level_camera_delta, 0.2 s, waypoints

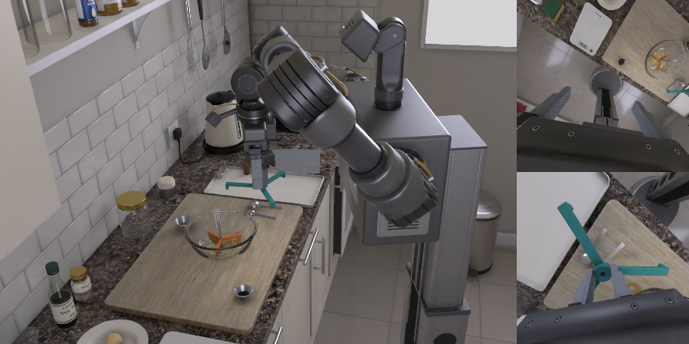R -37 927 1627, 0 100 0, 54 0 -84, 28. L -33 599 1104, 0 100 0, -4 0 100, 110. Base. Camera 1063, -2 48 88, 100 5 0

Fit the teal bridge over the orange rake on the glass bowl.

R473482453500519500472 L500500499500500500500 B500500500
